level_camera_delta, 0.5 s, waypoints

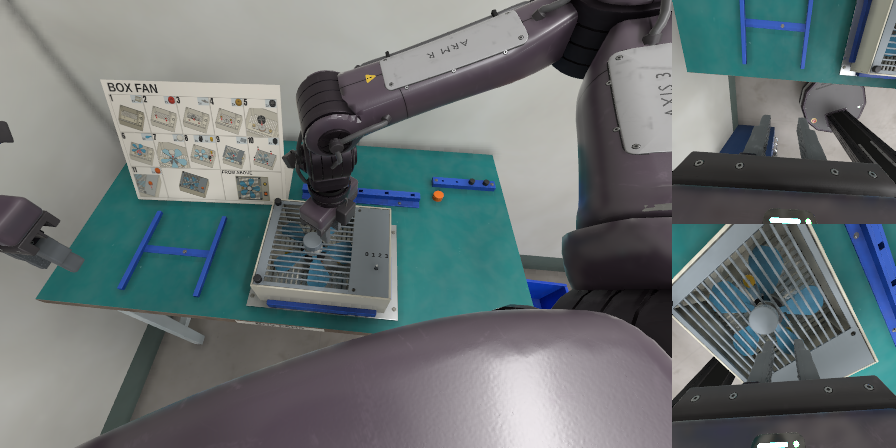R -10 500 300, 0 100 0, 59 0 81, 25. L -377 353 164, 0 100 0, 99 0 -11, 33. Base. Camera 650, 0 85 53, 100 0 0

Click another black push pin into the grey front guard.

R673500603500500500500 L501499501500500500500 B500500500
